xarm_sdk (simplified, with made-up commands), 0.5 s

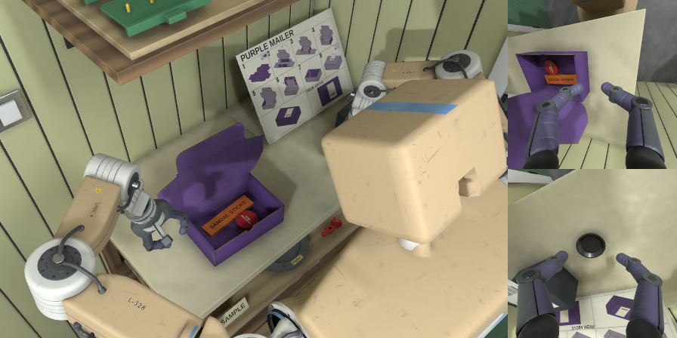R 486 -424 54, 20 -6 -98, 30 95 0, 74, tips 0 -46 146, 0 45 146. L 450 181 164, 1 -34 -94, -2 94 -34, 27, tips 0 22 146, 0 -22 147. Base. Camera -140 397 1053, 54 -41 -74, -60 -80 0
right.set_servo_cartesian([485.6, -423.9, 53.5, 180.0, 11.8, 162.3])
right.set_gripper_position(501)
right.move_thumb(0.0, -45.8, 145.9)
right.move_index(0.0, 45.2, 146.4)
left.set_servo_cartesian([450.2, 180.5, 164.3, -160.0, 0.0, -178.7])
left.set_gripper_position(179)
left.move_thumb(0.0, 21.7, 145.8)
left.move_index(0.0, -21.6, 147.1)
base.move(0.0, 0.0, 0.0)

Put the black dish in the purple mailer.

right.set_servo_cartesian([492.8, -426.4, 15.5, 180.0, 12.2, 162.2])
right.set_gripper_position(502)
right.move_thumb(0.0, -45.4, 145.9)
right.move_index(0.0, 45.5, 146.4)
left.set_servo_cartesian([449.9, 180.8, 164.4, -160.0, 0.0, -178.7])
left.set_gripper_position(183)
left.move_thumb(0.0, 21.8, 145.8)
left.move_index(0.0, -22.5, 147.6)
base.move(0.1, 0.2, 0.0)
